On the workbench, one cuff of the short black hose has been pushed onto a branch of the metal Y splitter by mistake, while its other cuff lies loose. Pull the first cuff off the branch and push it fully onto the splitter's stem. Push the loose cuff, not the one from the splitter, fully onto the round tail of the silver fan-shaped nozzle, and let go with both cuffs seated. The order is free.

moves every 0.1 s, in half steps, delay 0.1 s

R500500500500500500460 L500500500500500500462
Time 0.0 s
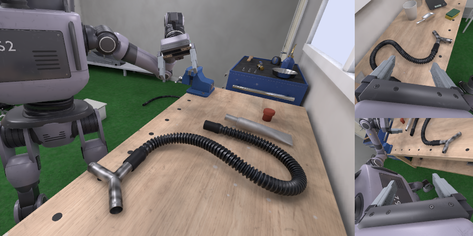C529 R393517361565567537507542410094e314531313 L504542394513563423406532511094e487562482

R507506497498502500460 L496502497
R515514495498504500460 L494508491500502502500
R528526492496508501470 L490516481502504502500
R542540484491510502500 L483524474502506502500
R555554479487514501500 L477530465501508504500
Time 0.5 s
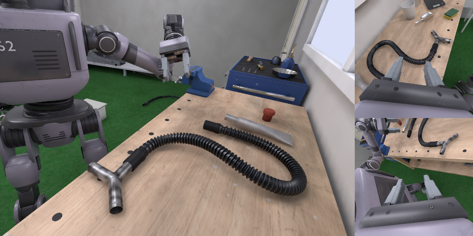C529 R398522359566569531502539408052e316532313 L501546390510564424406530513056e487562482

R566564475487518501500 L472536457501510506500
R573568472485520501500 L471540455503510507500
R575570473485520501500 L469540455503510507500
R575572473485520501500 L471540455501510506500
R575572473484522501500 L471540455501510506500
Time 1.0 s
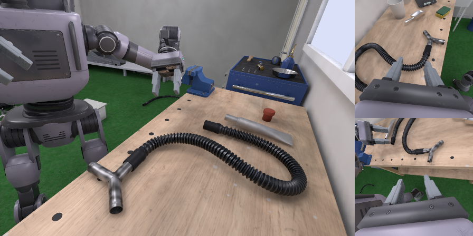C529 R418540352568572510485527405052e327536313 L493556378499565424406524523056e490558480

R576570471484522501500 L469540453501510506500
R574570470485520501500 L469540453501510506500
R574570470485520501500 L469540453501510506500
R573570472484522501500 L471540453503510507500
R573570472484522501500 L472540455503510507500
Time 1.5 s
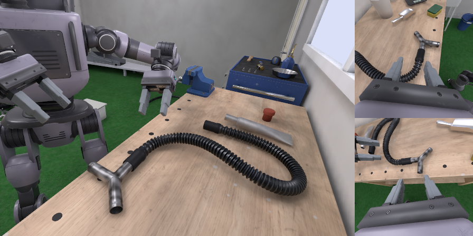C529 R438560344567573486467512406052e342541317 L485568365488567426407518532056e496549475

R573570472485520501500 L471538455501510506500
R569564473488518500500 L470536457501510506500
R558554477488516500500 L475532462501510504500
R544542483490514500500 L481524472502508502500
R531528488494510501500 L486516481500504502500
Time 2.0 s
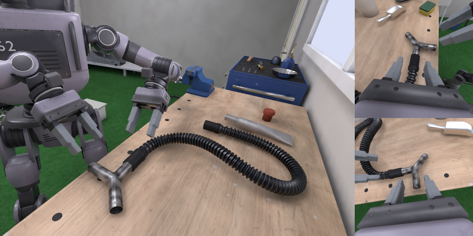C529 R454575338563571467453502412052e356546324 L478577355478567429410513540056e496560463

R516516493 L492508490500502502500
R507506497498502500500
hold
L500500500
hold
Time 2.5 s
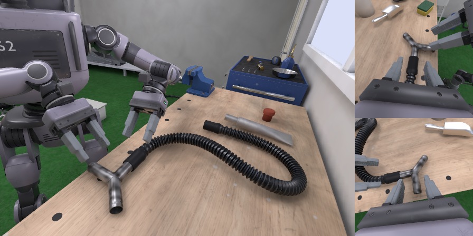C529 R457577337562570465450500413052e358547326 L477578354477567429410513541056e496561461

R500506500 L499506496
R500514498500498500500 L497516493
R506528493 L495530487
R510540490 L494542480
R514546491 L494546478
R514544493 L496544481
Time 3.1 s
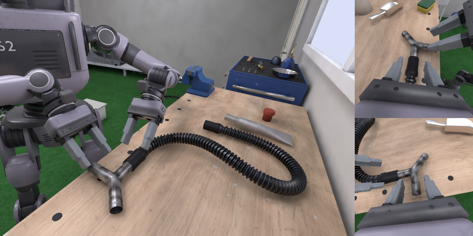C529 R458584336562570465451500413052e358551327 L476585350477567429410512541056e494566458

R511538494 L497538483
R509530494500498498460 L499530487500500500460
R507520495500498500460 L500520492500500500460
R503512496500500500460 L501510496500500500460
R502504500500500500460 L500504498
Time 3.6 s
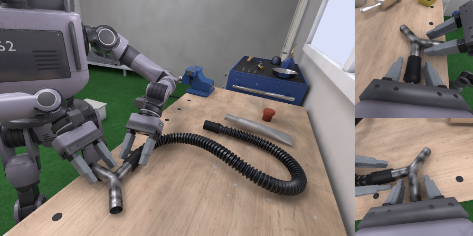C529 R461593334562570466452500412034e359554329 L475593347477567429410512541044e492570456

R500502500500500500471 L500502500500500500464
hold
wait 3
R502492500500500500500 L504492501500498498500
R502480500 L504482501498498498500
R505468497496498497500 L507468504499498496500
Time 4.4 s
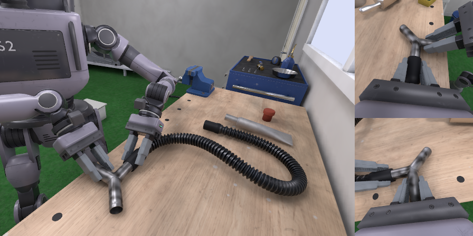C529 R461592334562570466452500413029e359553329 L475592347477567429410513541035e492570456

R504466493 L507466507501496496500
R497476483496504497500 L508476510501494496500
R491488474494510501500 L510488512503496496500
R487498463493514503500 L511498517507498497500
R483502452493518505500 L514502519509498496500
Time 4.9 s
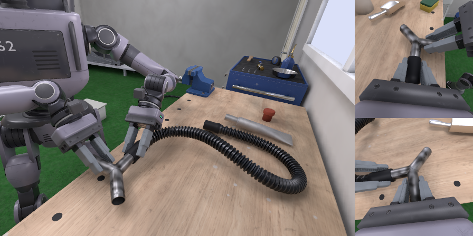C529 R462586334564568466453499412029e359551328 L476586347480566428409515539035e493567456

R479504443491524504500 L516504522509496494500
R477504436489526506500 L519506526
R475506432489528506500 L520506531
R474506429 L524506532511496494500
R472508427 L524508534
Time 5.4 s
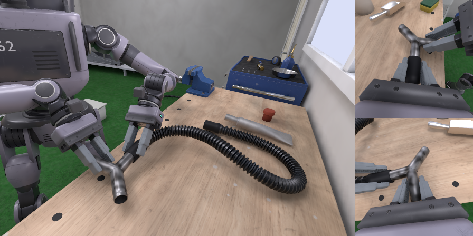C529 R462585334564568464452499412030e359551328 L476586348481566427409515538034e493567457

R473508425 L526508534514498493500
R471508424 L528508534
R471506424 L526506534
L526506534
R474506429
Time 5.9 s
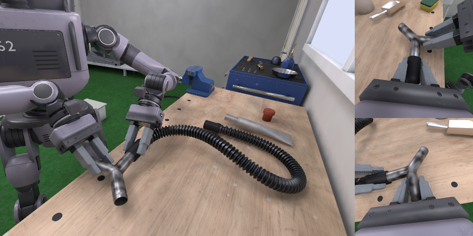C529 R461586332564568464452499412031e358551327 L476586349481566428409515538034e494566459

hold
L512500519
hold
R500500502498504500500
hold
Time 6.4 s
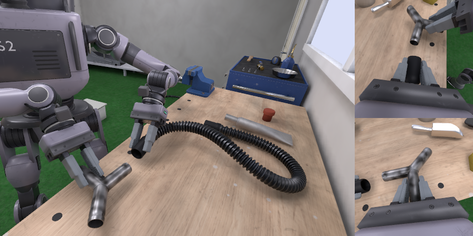C529 R458586324558568455443494418029e358551327 L479587353483570431409516538034e495564461

hold
R500498502500496500500 L502498502
R498498502500490500500 L502498502498502500500
R495496503500482500500 L502498502498506500500
R493496505500476498500 L503498505498508500500
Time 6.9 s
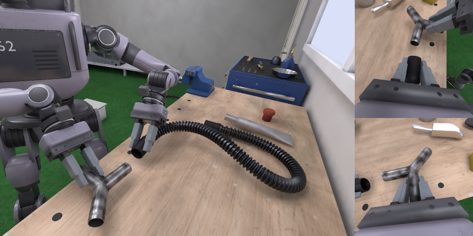C529 R458586324560568457446493416029e356550325 L479587353482570431409516539034e495563461

R493496507500468498500 L505496507496508499500
R490496508500464498500e464488478 L505496507496510499500
R490496508500462498500e462484478 L505496507496512499500
R490498508500462498500 L505496507496512499500
R490498510502462498500 L507496507494510499500
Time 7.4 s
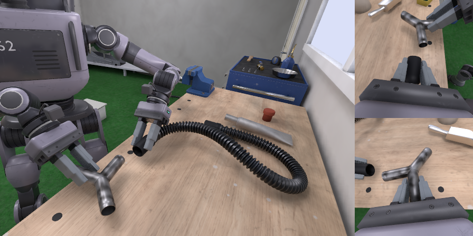C529 R456586326571567478475494403029e346548320 L480586355476568430414518547034e495561464

R488496510500464498500 L507496506494510499500
R490496508500464498500 L505498505496512499500
R490498510500462498500 L503498505498514500500
R492498509498462500500 L503498505498514500500
R492500509496462499500 L502496502498514498500
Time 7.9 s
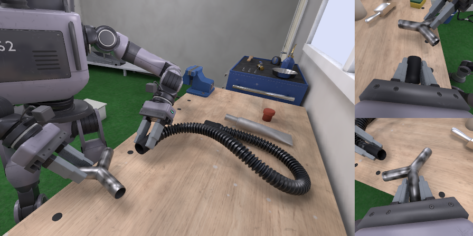C529 R453585329575566504510495401029e340544317 L481585356468565431420520556034e495561465

R494500511496462499500 L504498503498514498500
R494500511498462498500 L504498503498514498500
R493500513498462498500 L504498503498514498500
R493500513498462500500 L500498502501514496500
R496500511496460499500 L500498500501514496500
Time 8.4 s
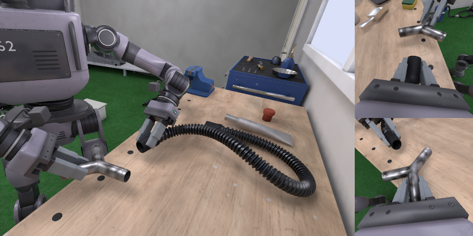C529 R451585331570566528543492410029e341547318 L482585357461565435428522566034e495562463

R498500512496460497500 L500498500498514498500
R498500512498462498500 L498498500498516498500
R496500511498464500500 L496498499498516498500
R496500511496462499500 L494498499499514496500
R498498512496462499500 L491498496498514498500
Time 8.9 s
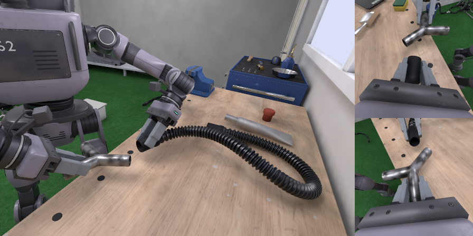C529 R450585334556566550572490431029e349549322 L482585357453565440438524574034e495563459

R500498512498468500500 L489498496498514498500
R500500510498474500500 L489498494498512498500
R499500506498480500500 L491498496500508498500
R499500504498486498500 L495498497500506498500
L498500500
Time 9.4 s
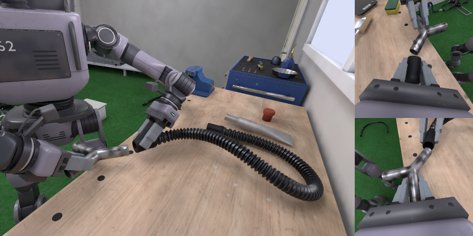C529 R450585337543567561587489452029e358547326 L479584355449566445445525580034e495564455

R500500502500498500500
hold
hold
L492498498
L484498497
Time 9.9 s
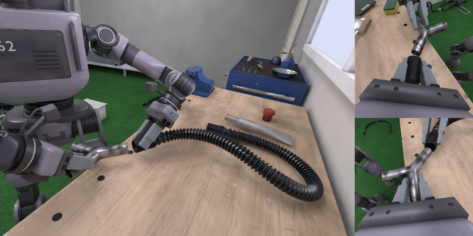C529 R449585337541567562588488454029e358547326 L479584355449566445446525580034e495564455

L482500496
L487500495
L493500493
L498498491
L500496490
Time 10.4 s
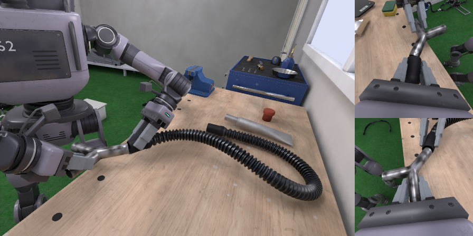C529 R450585337542567562588488454029e358547326 L475584354449566445446525580034e495565453

L500496490500504498500
L500496490500514498500
L500498490501526496500
R499500504 L498498491501532496500
L495498493501530496500
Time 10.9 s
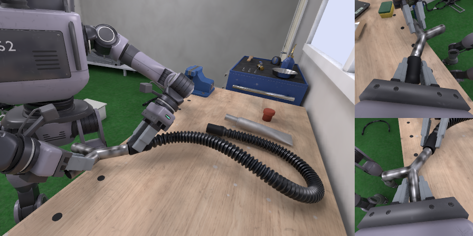C529 R450585337543567561587488452029e357547325 L476584352443568453457524587034e495565445

L491498496500522498500
R503500507 L486500499498512498500
R506498509502500498500 L480500500498506502500
R512498511503502496500 L476502497497506504500
R516496511501504494500 L475502495
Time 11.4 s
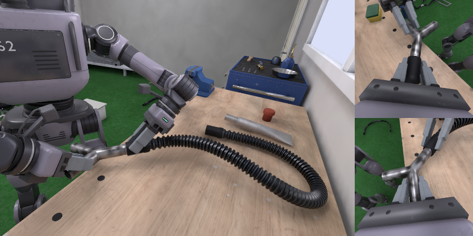C529 R449585337541567562588488454029e358547326 L474584352439569461468524592034e495565441

R518494512501506494500 L472502496497506505500
R518494514 L472500496
R518494512
hold
R516494510503504495500
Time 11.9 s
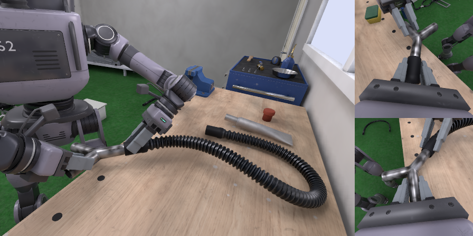C529 R449585337542567562588488453029e357547325 L473584351439569461469524592034e495565441

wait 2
R520494512 L475502495
R523494515503506495500 L473502494
R527492516504506493500 L467502493498508508500
R531490519504508491500 L461502492
R536488522 L455502489496508507500
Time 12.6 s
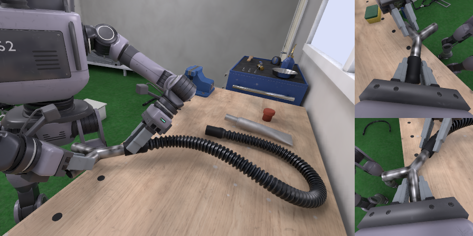C529 R450585337542567562588488453029e358547326 L472585351438569462469523592034e495565441

R540486525504510489500 L451504488496508509500
R543486527505510487500 L447504489496510511500
R545486528507510485500 L443504488
R547484528 L442504486496510511500
R547484530 L442504486
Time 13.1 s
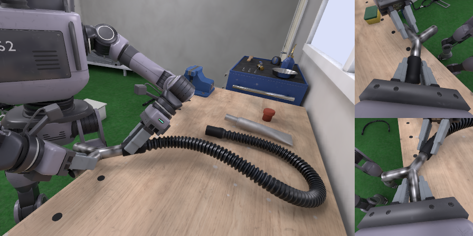C529 R451585337543566561587488453029e359547327 L471585351439569461469524592034e495566440

L443504488496512511500
R540486523505512487500
L447504491
hold
R542486525
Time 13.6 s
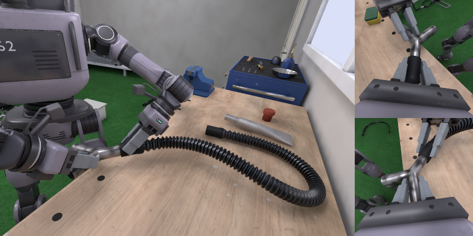C529 R452585338543566561587488452030e359547327 L470585350439568461468524592034e495566440

L447504491
R543486527507512485500 L445504491496510511500
R545486530 L443504488495510513500
R545484530508510483500 L443504488
R545484530
L445504489496510511500
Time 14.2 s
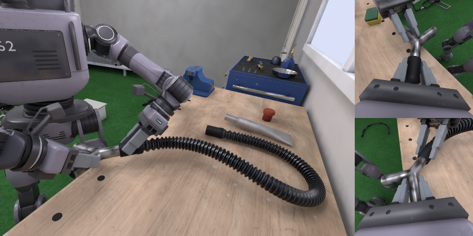C529 R452585339544565562587487452029e359548327 L470585350438568460468524592034e494566440

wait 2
R538488524504510489500 L451504490496510511500
R534490521504508489500 L457502493498508510500
R527492516504506491500 L466502495499506506500
R518496510503504495500 L477502495499506504500
R509500504500504498500 L488502498500504502500
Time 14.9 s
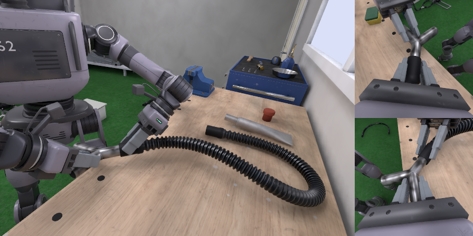C529 R452584339544565562587487452029e359548327 L470584350439569460467524591034e495566441

R502502498500502500500 L498502502500502500500
R499502496500502502500 L502500502500502498500
R495504493500500502500 L505500503500502498500
L505500503
hold
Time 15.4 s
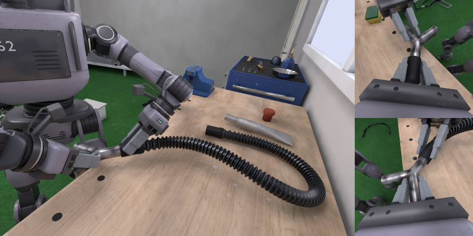C529 R452585339543565563587487453029e360548327 L470585350439569460467524591034e495566441

R495502493
hold
R500500500500500500500
hold
L505498503
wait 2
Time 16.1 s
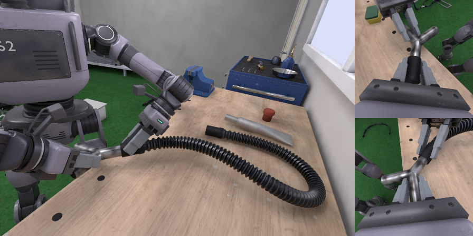C529 R453585339544565563587487453029e360548327 L471585350439569460467524591034e495565441

R500500500500500500500
hold
hold
hold
R500500500
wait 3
R493500494500500502523
R490502490497500504500
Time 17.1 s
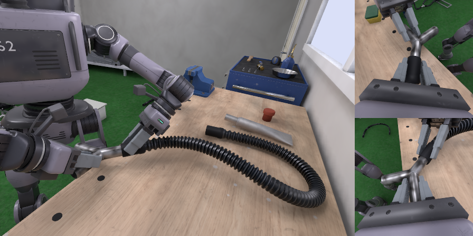C529 R453585339544565563587487453029e360548327 L471585350439569460467524591034e495565441

R491502492 L500500500
R495500495500500502500
R495496495 L502498502500500498500
R496486499
R491470494 L498498500
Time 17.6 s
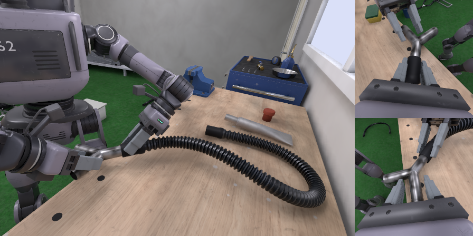C529 R452584338543565562587488453052e360547327 L471585350440569460466523591034e495565441

R487454485500500498500 L498498498
R482444480 L499498496498500502500
R479444481500500500500 L502500492500496502500
R485454485500500502500 L510500484500486502500
R490470490499500504500 L515500475500478502500
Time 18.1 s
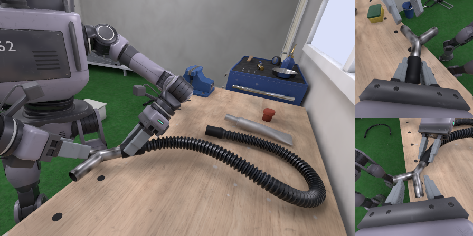C529 R447571334543565562587488453052e356541323 L472585348441568457461523589034e495566441

R493484494499500504500 L519500467499472504500
R493490496497500504500 L522500462499468504500
R495494497497500504500 L525502460499464504500
R496494497499500504500 L524502462499464504500
R496494499499502504500 L524504464499466504500
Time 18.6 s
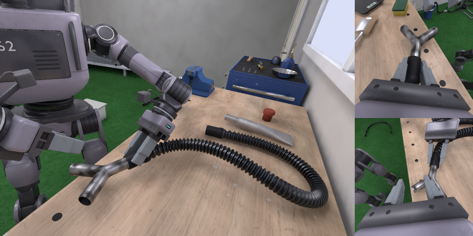C529 R446568333541568561588490453052e355538322 L478586338455566440435521573034e494567440

R496494499497502504500 L521508466499468504500
R496496497 L517516475499476504500
R498496500500500502500 L511522484500484502500
L508524491500492500500
L503520496500496500526
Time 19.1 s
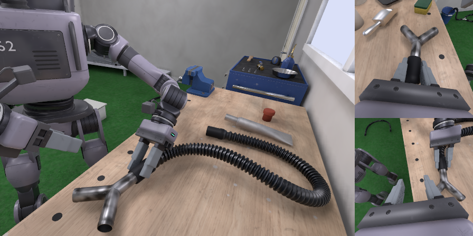C529 R445566332540569560587491452052e355537322 L482590332466565432421519558034e492569439

L500512500
hold
L500498502
L501490504
L504470511
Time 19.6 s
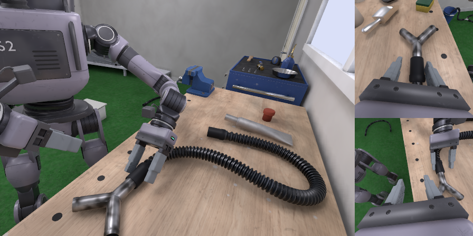C529 R445566332540569560587491452052e355537322 L482591333467565432420519557060e492569440

L507452516
L509442518
L509438518
L507450516
L504468509
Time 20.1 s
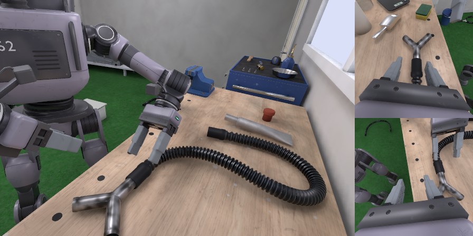C529 R445566332540569560587491452052e355537322 L484577337467565432420519557060e496564442

L503486505
hold
hold
hold
R500498500500498500504 L505498503500496500496
R500494500498498498500 L514496511500490500500
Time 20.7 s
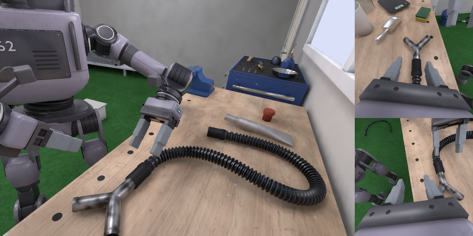C529 R445566332539569560588491452052e355537322 L485575338467565432420519557060e496563443

R502488502497496495500 L528494520502484500500
R504484503497496493500 L539492529502478498500
R505482503498494491500 L550490537500470498500e506486550
R505480503498492489500 L557490542500466498500
R505478505498492489500 L560488545500464498500
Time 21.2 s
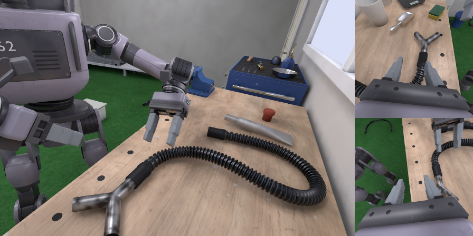C529 R446562333541568561589484457052e355536322 L496572346484566427409520537056e498559454

R505478505498492491500 L562488548502464500500
R503480505496492491500 L562490548502464500500
R505482503496494489500 L564494548500462498500
R505484503498494489500 L562496548500462498500
R504486503498492489500 L561496549502464498500
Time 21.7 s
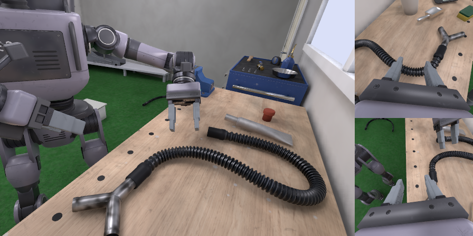C529 R447557334543566562590475464056e356535322 L513570359511567426402520504056e499548470

R505488505496492489500 L563496552502464498500
R505488505496492489500 L559498549502464498500e496436540
R503490505498494491500 L551498541500468498500e489502522
R504494503497494493500 L547502538500470500500e487542514
R504496503498494491500 L552506545502468500500
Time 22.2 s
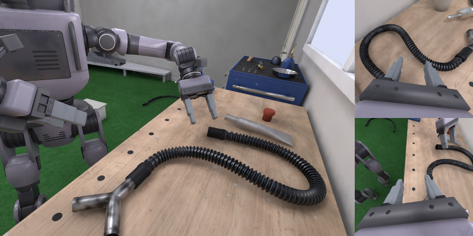C529 R448554335545564563589466471056e356534322 L528569372534567434406521474056e497542478

R505496505498492491500 L555506548502466498500
R505496503498492491500 L559504551502464498500
R505498505498492489500 L560508553502464498500
R505500505498494489500 L560508553502464498500
R504500503496494489500 L559510551500464498500
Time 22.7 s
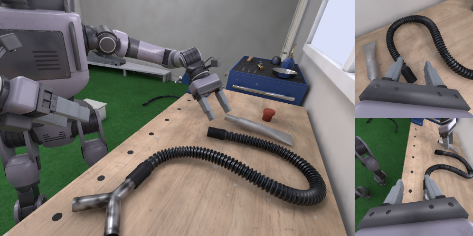C529 R450553336546561565588457478056e357536323 L543571386553568450419523446056e494549480

R504502503496492489500 L558512553500464498500
R505506505498492491500 L558516553502462500500
R505508505498492491500 L558516553502462498500
R505508505496492489500 L558514553502464498500
R505506503496494489500 L553516552500466498500
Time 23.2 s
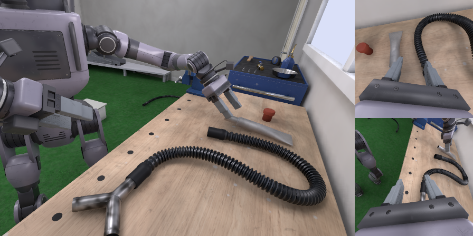C529 R451555338547558566584448485056e358538323 L559575400568568471443525422056e493551480

R504506503498494491500 L546512544500470498500
R502506502499496494500 L534512534502476500500e505488497
R502504502499496496500 L524506523502484500500e504488499
L513504515500490498500e502494498
L507504507
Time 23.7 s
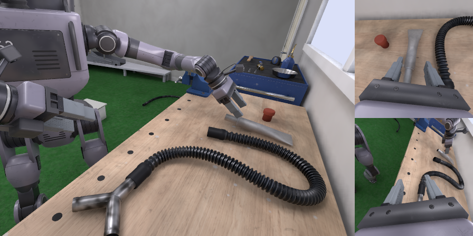C529 R451556338548557567582444490056e358539324 L568577409573567486459526412056e494550479

R500500500
hold
hold
L504508499
L512518500
L522532504
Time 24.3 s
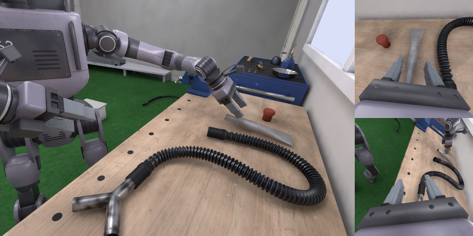C529 R451556338548557567582444490056e358539324 L569579409573567486459526412056e494550479

L525544505
L523546505
L520542502
L516532501
L512524502500502500460
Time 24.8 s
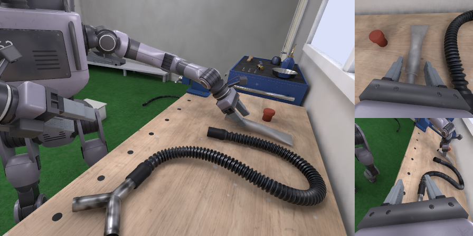C529 R451556338548557567582444490056e358539324 L574590410573567486459526412056e494554477

L508516502500500502460
L504508501500500502460
L502502500500500500500
L500500500500500498460
L500500500500500500490
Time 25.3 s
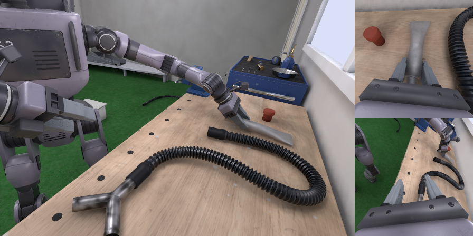C529 R451556338548557567582444490056e358539324 L576593410573567486459526413039e494555476

L500498500500500500490
L500498500500500500490
hold
hold
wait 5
L501490496
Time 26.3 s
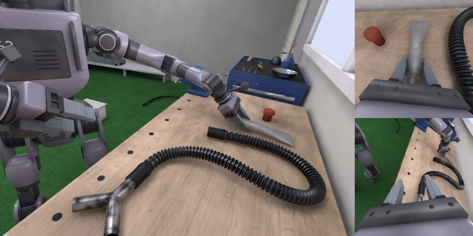C529 R451556338548557567582444490056e358539324 L576592410572567486459526413039e494554476

R502498502498498498500 L500482492
R504496503499496494500 L495472485500504500500
R504496503498494491500 L490466481498506500500
R503496505498494491500 L478464477494512499500
R503494505498494491500 L463468474492520500500
